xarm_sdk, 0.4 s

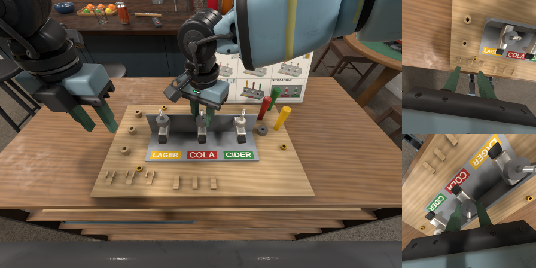R 497 -4 118, 0 0 -100, 50 87 0, 32. L 407 208 193, 0 -1 -100, -7 -100 1, 40. Base. Head 0 51. Camera 185 0 438, 63 0 -78, 0 -100 0
right.set_servo_cartesian([496.9, -4.3, 118.0, -179.9, 0.2, 150.0])
right.set_gripper_position(247)
left.set_servo_cartesian([407.4, 207.6, 192.5, 179.5, -0.3, -4.1])
left.set_gripper_position(308)
base.move(0.0, 0.0, 0.0)
head.move(-0.1, 51.0)

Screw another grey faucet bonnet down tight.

right.set_servo_cartesian([497.8, -3.4, 117.9, -179.9, 0.2, 134.0])
right.set_gripper_position(170)
left.set_servo_cartesian([407.2, 207.7, 192.6, 179.6, -0.2, -4.1])
